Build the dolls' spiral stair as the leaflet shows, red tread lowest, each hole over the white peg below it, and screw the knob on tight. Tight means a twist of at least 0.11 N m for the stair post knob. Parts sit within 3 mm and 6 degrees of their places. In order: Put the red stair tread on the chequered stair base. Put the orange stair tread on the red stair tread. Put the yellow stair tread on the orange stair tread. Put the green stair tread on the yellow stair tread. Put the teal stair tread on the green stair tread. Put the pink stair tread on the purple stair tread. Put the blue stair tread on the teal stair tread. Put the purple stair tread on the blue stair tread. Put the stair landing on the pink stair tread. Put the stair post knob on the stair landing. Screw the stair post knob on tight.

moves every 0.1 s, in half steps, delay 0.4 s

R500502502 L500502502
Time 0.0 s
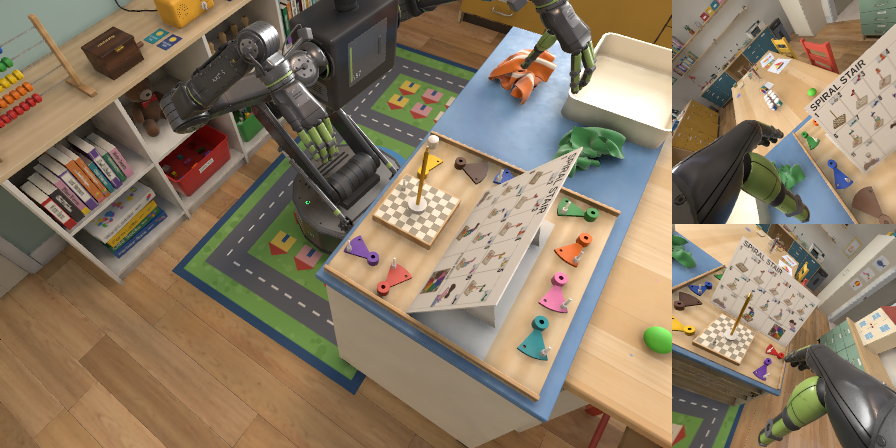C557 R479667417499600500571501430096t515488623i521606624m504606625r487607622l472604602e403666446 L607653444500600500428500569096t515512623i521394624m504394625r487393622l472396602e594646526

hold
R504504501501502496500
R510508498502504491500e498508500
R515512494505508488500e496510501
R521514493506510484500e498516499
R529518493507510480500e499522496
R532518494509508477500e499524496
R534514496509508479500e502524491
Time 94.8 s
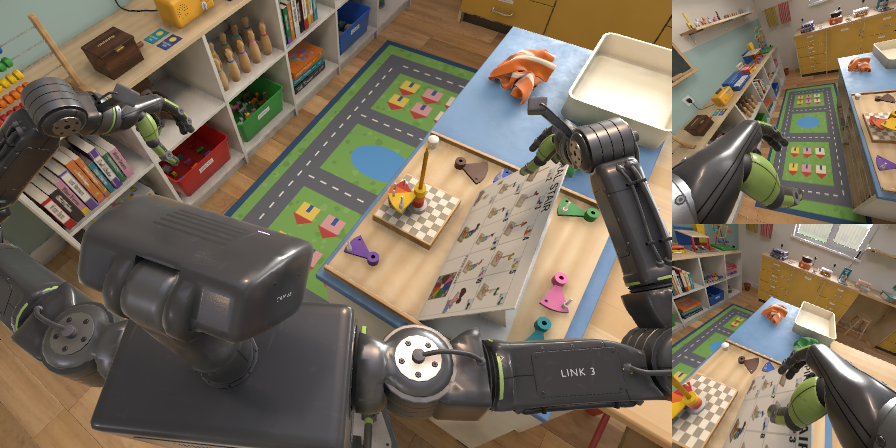C557 R587662391473594520559500580046t515516624i523577626m506577625r490541566l479539560e596639290 L418642396534594497490500401063t515492625i524414626m506414625r490460566l479461559e341637344

B488474521
R494498501 B492483514
B496491507
hold
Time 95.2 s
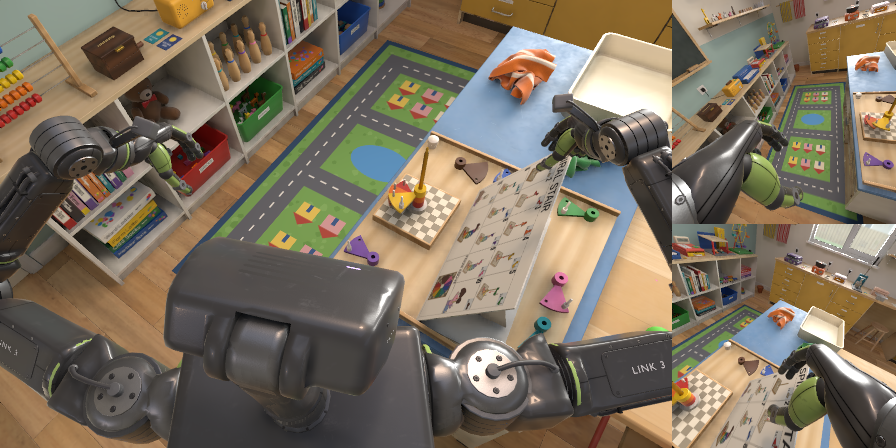C557 R595662394471594516549500587046t515516624i523577626m506577625r490541566l479539560e615639295 L426642378534594501502500400063t515492625i524414626m506414625r490460566l479461559e355637317

hold
hold
hold
hold
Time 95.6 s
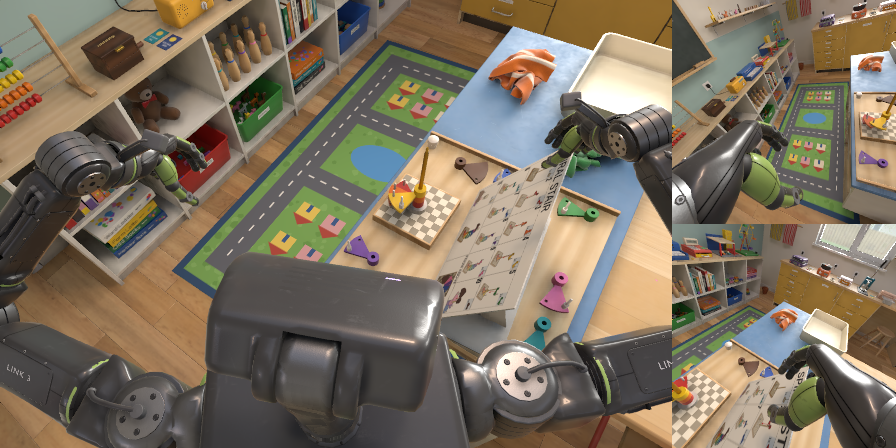C557 R597662396470594515545500589046t515516624i523577626m506577625r490541566l479539560e622639297 L430642372534594502506500400063t515492625i524414626m506414625r490460566l479461559e362637307

hold
hold
hold
R519492501500502500500t500498500i500502500m500502500
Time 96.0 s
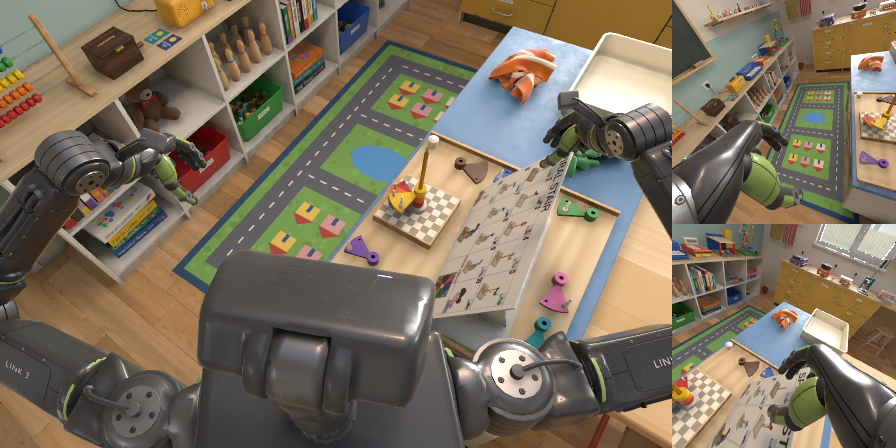C557 R597662396470594515545500589046t515516624i523577626m506577625r490541566l479539560e622639297 L429642373534594502506500400063t515492625i524414626m506414625r490460566l479461559e362637308

R542484504500504500500t500492500i500508500m500508500
R567478506500512500500
R587476509502522501500
R601486510502532501500
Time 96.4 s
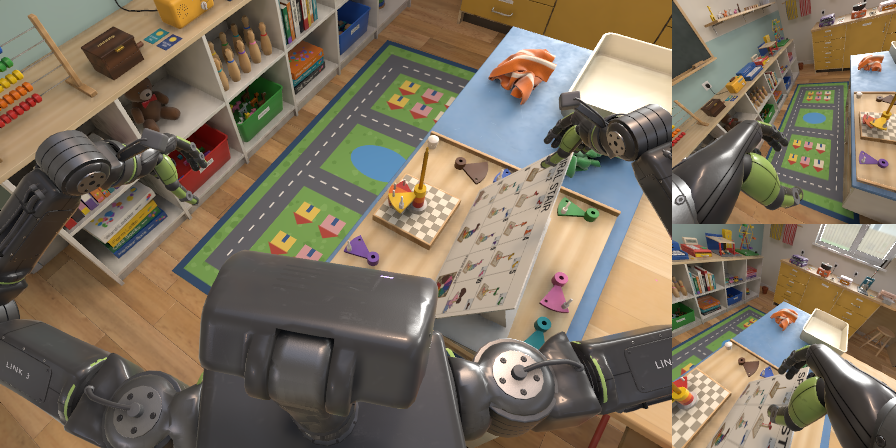C557 R597662396470594515545500589046t515516624i523577626m506577625r490541566l479539560e622639297 L429642372534594502506500400063t515492625i524414626m506414625r490460566l479461559e362637308

R610498512502536501500
R612512511502538501500
R610526512502538501500
R603544509502538500500
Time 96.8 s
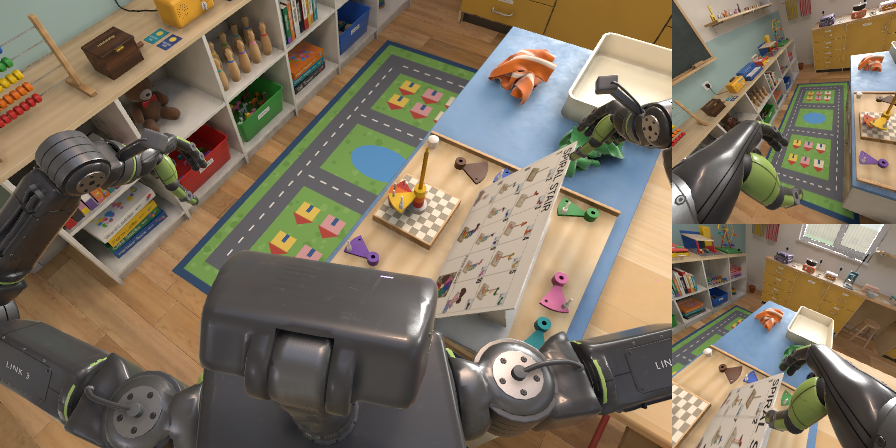C557 R614658399471594519556500583061t515509625i524585626m506585625r490541566l479539560e622639297 L430642372534594502506500400063t515492625i524414626m506414625r490460566l479461559e362637308

R595560509502540500500
R572580509502540500500
R547598507502538500500
R521610503502536500500
